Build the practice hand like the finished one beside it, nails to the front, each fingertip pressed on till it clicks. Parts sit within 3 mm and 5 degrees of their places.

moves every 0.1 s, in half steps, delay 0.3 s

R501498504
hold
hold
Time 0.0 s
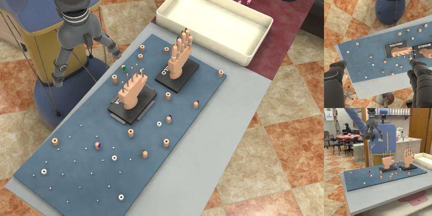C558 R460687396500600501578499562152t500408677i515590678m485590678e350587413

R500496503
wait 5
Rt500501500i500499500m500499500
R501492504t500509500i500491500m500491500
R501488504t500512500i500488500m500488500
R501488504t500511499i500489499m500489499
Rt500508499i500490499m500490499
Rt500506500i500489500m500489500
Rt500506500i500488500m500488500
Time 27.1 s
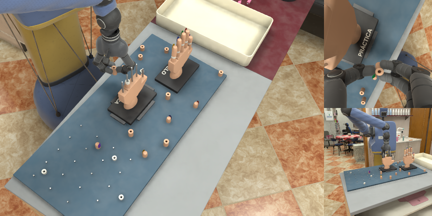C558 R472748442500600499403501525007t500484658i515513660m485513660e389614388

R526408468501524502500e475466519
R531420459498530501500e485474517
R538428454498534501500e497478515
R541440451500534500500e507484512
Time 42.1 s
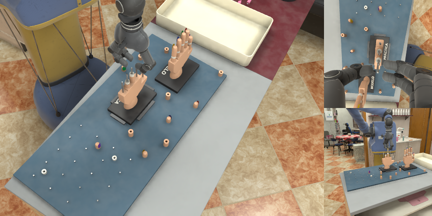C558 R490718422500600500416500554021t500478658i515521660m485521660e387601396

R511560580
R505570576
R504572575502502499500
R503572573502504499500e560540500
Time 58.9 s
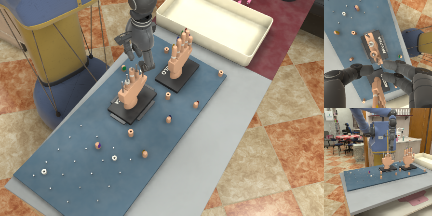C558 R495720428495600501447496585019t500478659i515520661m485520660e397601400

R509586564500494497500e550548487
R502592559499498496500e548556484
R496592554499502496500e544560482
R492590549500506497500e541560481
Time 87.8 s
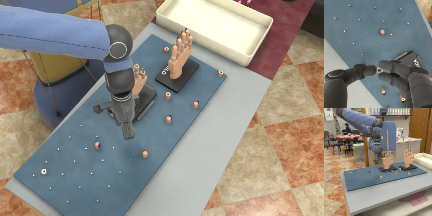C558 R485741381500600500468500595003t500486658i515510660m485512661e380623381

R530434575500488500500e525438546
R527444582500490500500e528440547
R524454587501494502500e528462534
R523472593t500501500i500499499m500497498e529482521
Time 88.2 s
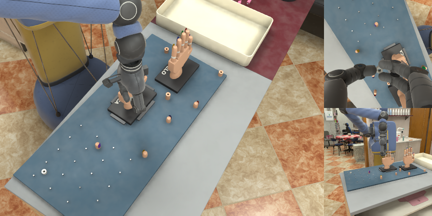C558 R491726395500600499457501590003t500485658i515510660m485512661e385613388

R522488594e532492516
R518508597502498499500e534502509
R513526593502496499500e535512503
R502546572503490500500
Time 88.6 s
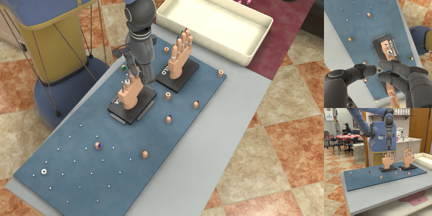C558 R496716413500600499453501588003t500485658i515510660m485512660e392602397

R495558549503484500500
R489550521502484499500
R486534505500488500500
R491516502500494500500
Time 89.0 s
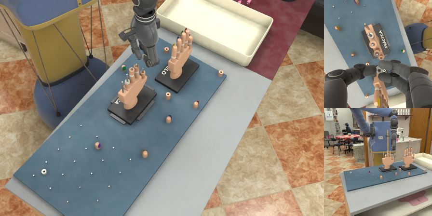C558 R498723433500600500448500585003t500485659i515510659m485511660e401605398

hold
hold
hold
R506510495496500495500
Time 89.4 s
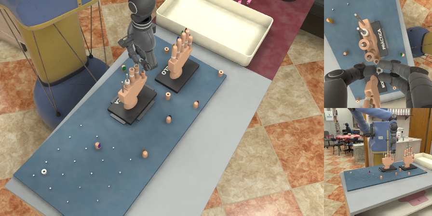C558 R496730434500600500442500581003t500485659i515510659m485511660e401608396

R508524491492500493500
R508528494494500495500e508512494
R504524499e506510495
R501520502499500498500
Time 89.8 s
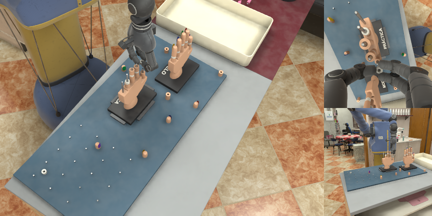C558 R497732433502600498442503581003t500485659i515510659m485511660e401608396

R500520503
R500522503
R500522503t500502499m500499500
R500514503t500501500
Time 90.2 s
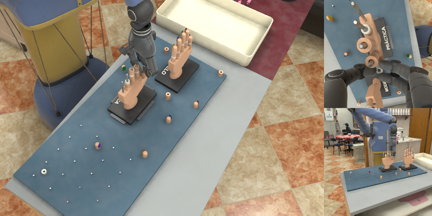C558 R498738432504600496442505581003t500485659i515510659m485511660e403610395

R501504502t500499500i500501500m500501500
Rt500497500i500503500m500502500
Rt500496500i500504500m500503500
Rt500495500i500505500m500504500
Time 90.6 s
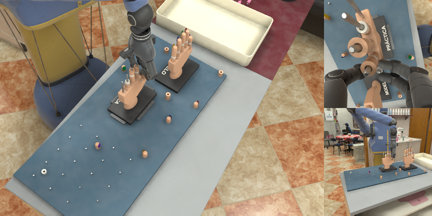C558 R498742432504600496442505581003t500485659i515510659m485512660e404613394

Rt500496500i500508501m500507500
R501498504
hold
R500496503t500498500i500503500m500503500
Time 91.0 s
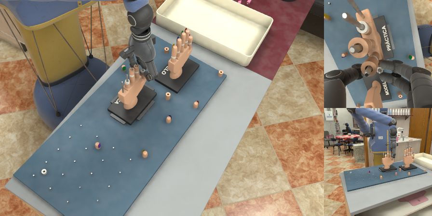C558 R498742432504600496442505581014t500480659i515516660m485517660e404613394

R500482503t500497500i500503500
R501464504m500502500
R504444509500496500500
R504432512500492500500e486462521
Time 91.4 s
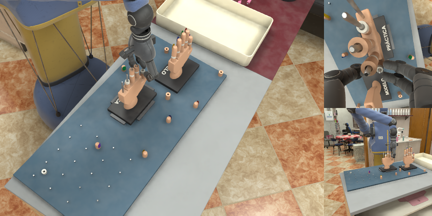C558 R498742432504600496442505581020t500478659i515521660m485521660e404613394

R495424504500484503500
R482422489500478503500
R469436466501472502500
R458454444501468502500
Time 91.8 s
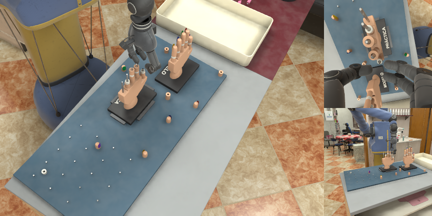C558 R498729433504600496438506579024t500476659i515522661m485522660e401607397

R452476434501466502500e430490488
R451494432500466503500e436496489
R451512432500466503500e445510481
R451528429500466503500e449520476
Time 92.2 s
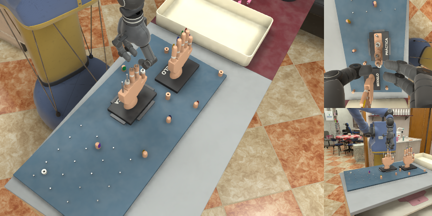C558 R491717424504600498422504563024t500476659i515523661m485522660e389601397

R454544430500468503500e457528473
R456558433498470501500e465534471
R463564438498470501500
R464568442498472501500
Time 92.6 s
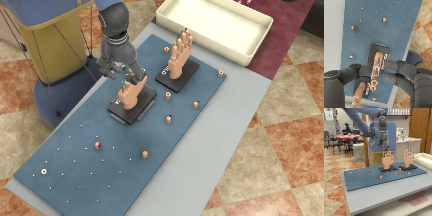C558 R480722408503600500409503541024t500476659i515523661m485522660e375601394

R466572445498472501500e479558463
R466574445498472501500e479572456
R468574444497472502500e480570460
R469572446497474502500e477578460
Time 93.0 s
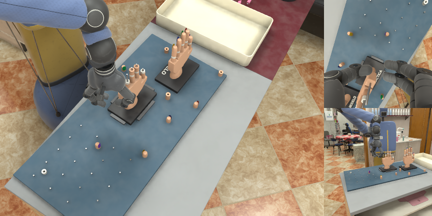C558 R471739392502600501401502516024t500476659i515523661m485522660e368613385

R470568450498474501500e478572464
R472560456498478501500
R479544469498484501500
R487530483498488501500e489536486
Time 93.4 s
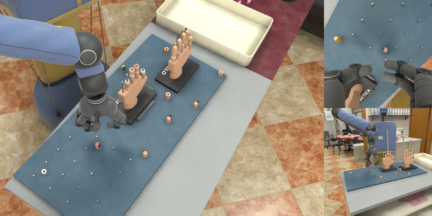C558 R465754381501600501400501498024t500476659i515523661m485522660e364625378

R496510491e492528489
hold
hold
hold
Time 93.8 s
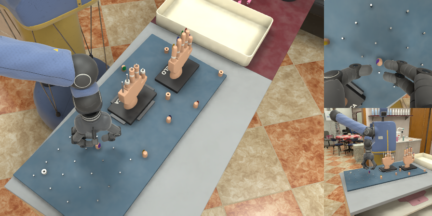C558 R461763374500600501401500486024t500476659i515523661m485522660e361633374

R501508504497498500500
R500522503
R500530503500498500500
R501532502500498500500
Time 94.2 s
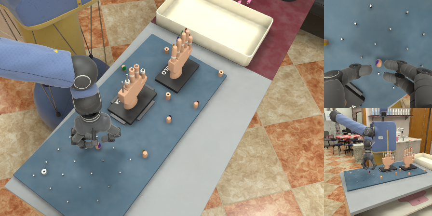C558 R461763374500600500401500486024t500476659i515523661m485522660e361634374

R501528502
R500518503t500506500i500495500m500496500
R500506503m500495500
R500502503t500506500i500494500m500495500
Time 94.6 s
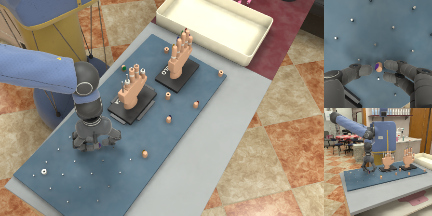C558 R461771374500600500401500485024t500476659i515523661m485522660e362638373

Ri500494500m500495500
Rt500503500i500494500m500495500
Rt500503500i500494500m500495500
Rt500499499i500499499m500499499
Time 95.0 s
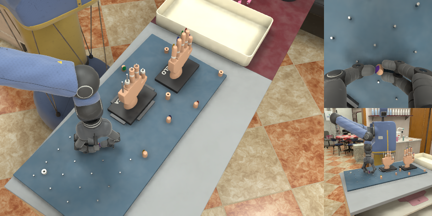C558 R461773374500600500401500485011t500483659i515516661m485517660e363640372

Rt500500498i500499498m500499498
Rt500502498i500499498m500498498
R501494504t500504498i500498499m500497499
R500480507500504500500t500506497i500496498m500495498
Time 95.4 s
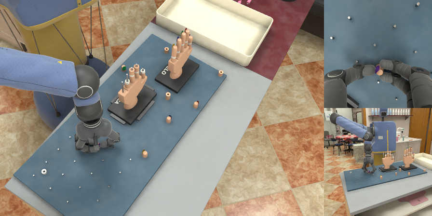C558 R461773374500600500401500485009t500482659i515513661m485515660e363640372

R501462512500510500500t500508496i500494497m500493497
R505448529500532500500i500494497e496480508
R509442548500556500500t500508496i500493497m500492496e499484506
R510448560500568500500e502504499
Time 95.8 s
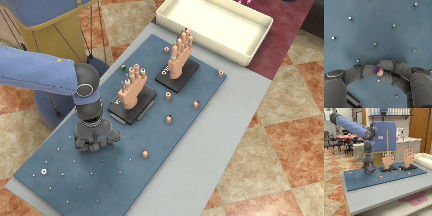C558 R461769375500600500401500488006t500485657i515512659m485514660e362638372

R513456563500574500500e506506498
R513464566500578500500i500494498e513502500
R514464567500578500500e517496502
R513466566503576500500e520496503
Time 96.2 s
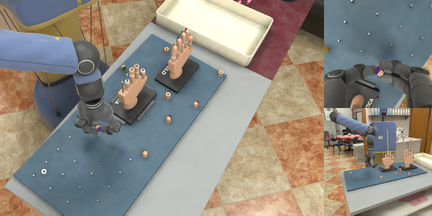C558 R462758386500600499407501536005t500485657i515511659m485514660e362636373

R513468566503578500500e520494503
R513468566503578500500e522494503
R515466566502576499500e524494505
R518466567502578499500e530494507
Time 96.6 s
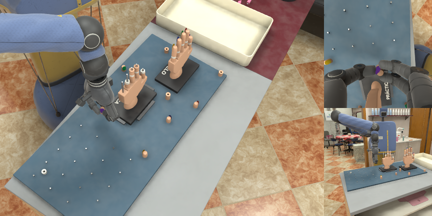C558 R465751400500600499443500582005t500485657i515511659m485514660e366634374

R522468569501578502500e535492506
R527468572503578500500e542492508
R537468575502576499500e551490511
R544468574502574499500e560480520
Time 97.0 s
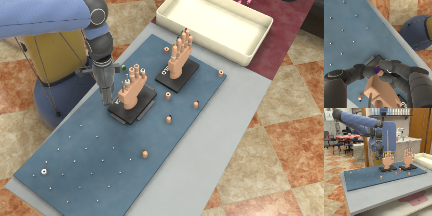C558 R468745413500600500490500600005t500485657i515511659m485514660e370632376

R553468573502576499500e566472527
R561466567502578499500e571482527
R564468554503580500500e565462536
R565472533503584500500e553430553
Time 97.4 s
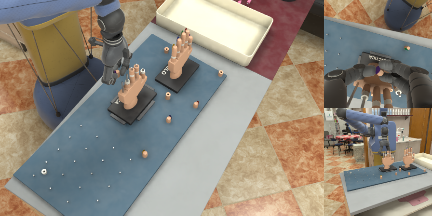C558 R476739428500600500546500589005t500485657i515511659m485514660e383627379

R560472510502584499500e538448544
R552474493499580498500e525490516
R541482481500564497500e516500508
R525488481502544499500e505482514
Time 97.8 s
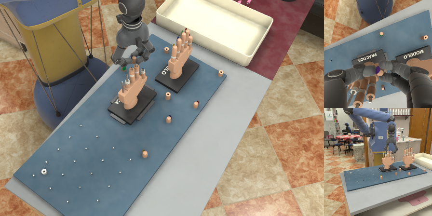C558 R490732438499600501589501545005t500485657i515511659m485514660e397616389

R513492487500526500500e503478513
R504494499499510498500e499490506
hold
Rt500507497m500491495
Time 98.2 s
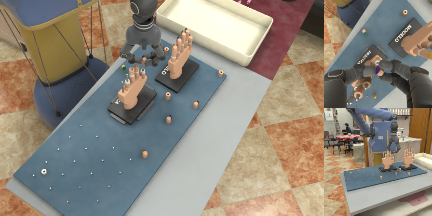C558 R498729434499600501600501504005t500485657i515511659m485514660e401612394

R501498502
R500506503498498497500
R495516504497494492500
R492522503497492492500t500509495i500493496m500492497
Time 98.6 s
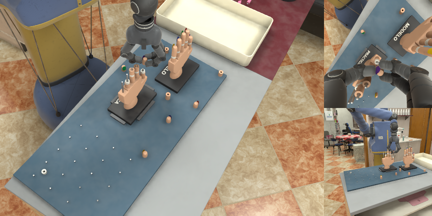C558 R498729434500600501600500502005t500485657i515511659m485514660e401610395

R491524502497492492500
R494520502500494493500t500507497i500495498m500494498
R497514502t500505498
R500512503499500498500i500496498
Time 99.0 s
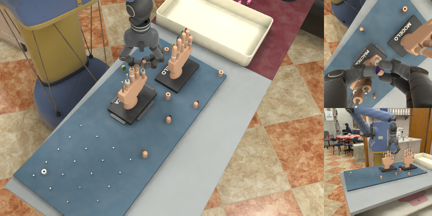C558 R497734433505600499600495507003t500486657i515510659m485513660e399613392

R501512504
R501508504t500506497m500493497
Rt500507497i500496498
Ri500495498m500492497
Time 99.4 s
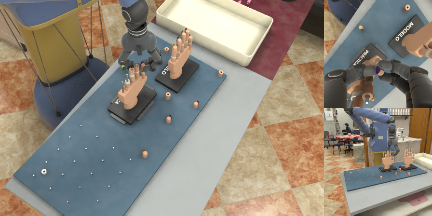C558 R497737433507600499599493508003t500485658i515510659m485513660e398615390

Rt500508496i500494498m500492496
Rt500509496m500491496
R500506503
R500510503
R500514503
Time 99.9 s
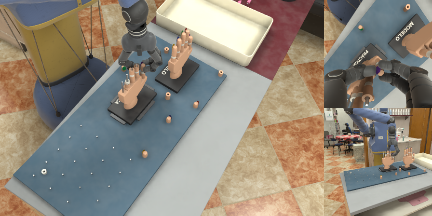C558 R497737433508600499599493508003t500486657i515509659m485512660e398616390

R498516504500502500500e506508498
R498518504
R499522506501502502500
R498526504
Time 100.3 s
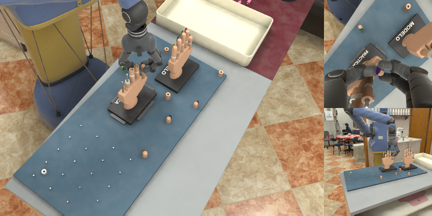C558 R497738433508600499599492508002t500486657i515509659m485512659e398616390

R498522504
R498524504498502501500
hold
hold
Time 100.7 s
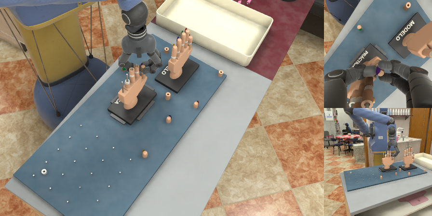C558 R497740433508600499599492506002t500486656i515509658m485512658e399617389

R498516504t500507498m500493499
R498508504t500505499i500496500m500495500
R498502504t500502500i500498500m500498500
R499498506t500499500i500500499m500500499
R499496506t500498499i500502499m500502499
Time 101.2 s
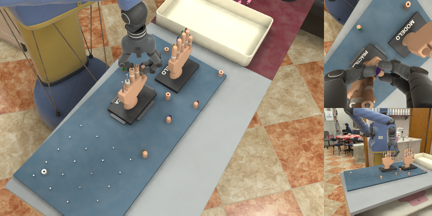C558 R497740433508600498600492506002t500486656i515509658m485512658e399617389

R498494504t500497499i500503499m500503499
Rt500496500i500504500m500504500
R501494504t500494501i500511501m500508501
Rt500495502i500513502m500509501
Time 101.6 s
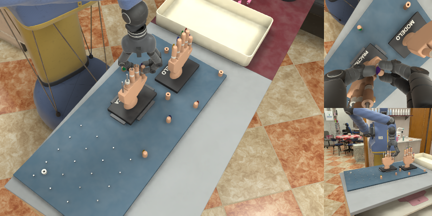C558 R497739433508600498600493505005t500484657i515510658m485514659e399617390

Ri500512502m500508501
Rt500499501i500502501m500501501
R500488503i500498500m500498500
R500472503i500496500m500497500
